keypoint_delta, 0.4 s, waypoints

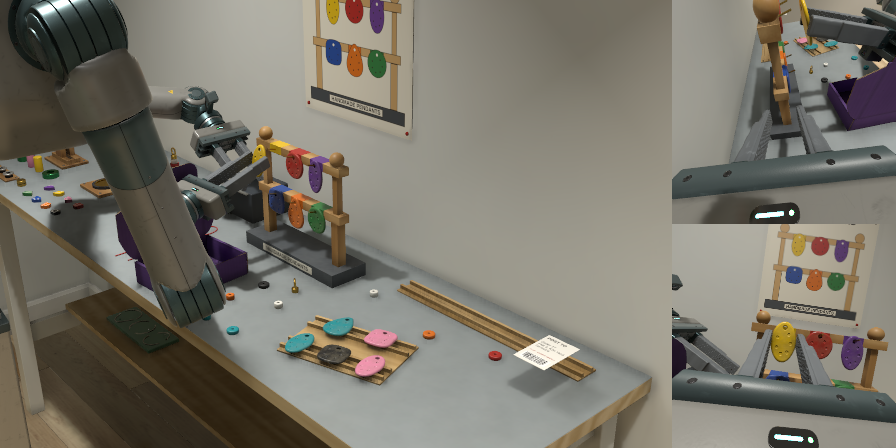R -178 609 1738, 70 -28 66, 68 -1 -73, 40. L -200 699 1864, 56 50 -66, -76 0 -64, 42. Base. Camera 826, -1 40 92, 100 2 0

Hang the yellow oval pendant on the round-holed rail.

R502501500504501496496501505 L500500500 B500500500
